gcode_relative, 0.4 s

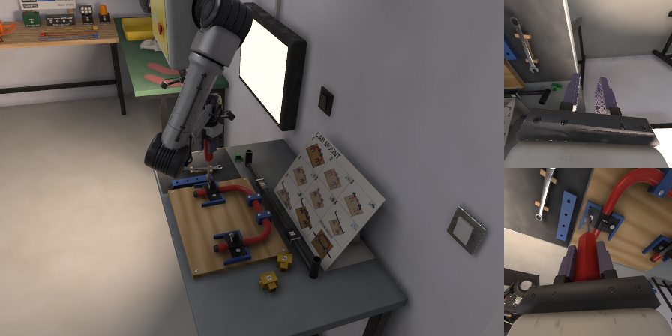R 50 -20 208, 0 3 -100, 53 -85 -3, 29. L 62 321 207, 0 0 -100, 26 96 -1, 28. Base. Camera -266 -1189 993, 31 75 -58, 94 -35 6

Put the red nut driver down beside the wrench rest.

T1 G91 G1 X-16.7 Y15.5 Z6.5 A12.4 B-8.1 C26.1 S0.0
T2 G91 G1 X-1.9 Y-6.7 Z0.1 A-1.5 B0.0 C-2.5 S27.7
